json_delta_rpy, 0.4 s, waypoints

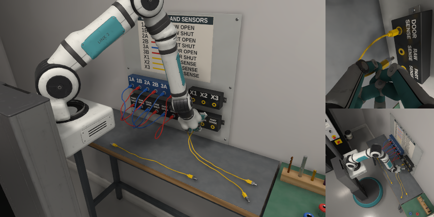R 577 -195 1016, 59 7 -81, 35 -92 18, 13, tips 0 -6 144, -14 4 120, 15 22 108, -6 8 148, 20 7 92. Base. Camera -322 -642 1646, 73 51 -46, 56 -83 -4

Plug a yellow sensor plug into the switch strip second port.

{"arm": {"position": {"x": 32.0, "y": -1.2, "z": -12.4}, "rotation": {"roll": -0.5, "pitch": 0.1, "yaw": -1.2}, "grip": 0.06, "thumb": {"thumb_x": 0.0, "thumb_y": 9.9, "thumb_z": -6.4}, "index": {"index_x": -0.4, "index_y": 0.5, "index_z": -1.9}, "middle": {"middle_x": 0.0, "middle_y": 0.0, "middle_z": -0.1}, "ring": {"ring_x": 6.2, "ring_y": -15.4, "ring_z": -9.5}, "little": {"little_x": 0.1, "little_y": 0.1, "little_z": 1.6}}, "base": {"forward": 0.1, "left": 0.0, "turn_left": 0.0}}
